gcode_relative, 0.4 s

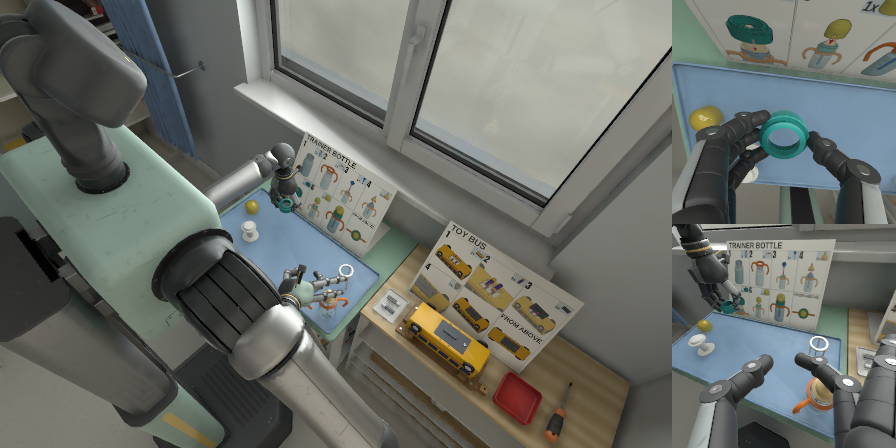R 359 -107 228, 81 36 -47, 41 -91 0, 24, tips 0 -21 145, 23 102 129, 0 20 146, -23 102 129. L 546 189 128, 1 0 -100, 7 -100 0, 49, tips 0 33 144, 23 -24 147, 0 -33 146, -23 -23 147. Base. Camera -16 -467 1139, 49 37 -79, 67 -74 7

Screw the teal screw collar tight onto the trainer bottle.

T1 G91 G1 X-0.2 Y-0.3 Z0.0 A0.0 B0.0 C0.0 S24.2
T2 G91 G1 X-25.7 Y-25.3 Z43.5 A0.0 B0.0 C0.0 S33.8
